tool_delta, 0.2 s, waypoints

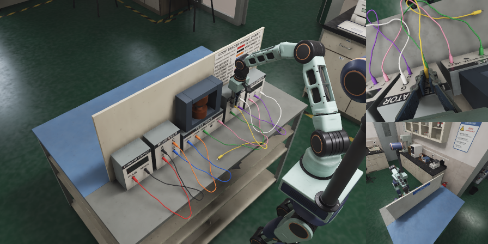R 283 1137 1301, -5 100 5, -75 -1 -67, 11. Base. Camera 2096, 0 70 71, 100 0 0

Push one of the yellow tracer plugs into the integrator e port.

R500500499500500500489 B500500500
